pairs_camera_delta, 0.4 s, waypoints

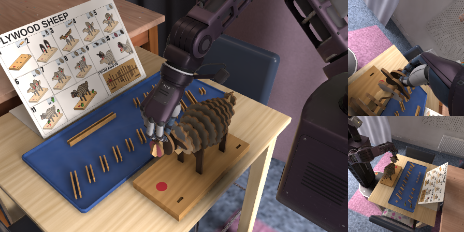R -19 36 727, -2 65 76, -59 61 -53, 2, tips 13 33 104, 17 48 103, 3 47 102, -8 34 55, -18 33 50. Base. Camera 712, 0 -76 -65

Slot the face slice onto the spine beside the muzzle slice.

position x=+0 y=+2 z=+2 grip=-2 thumb thumb_x=+0 thumb_y=+2 thumb_z=+0 index index_x=+0 index_y=-1 index_z=+0 middle middle_x=+0 middle_y=-1 middle_z=+0 ring ring_x=+0 ring_y=+0 ring_z=+0 little little_x=+0 little_y=+0 little_z=+0
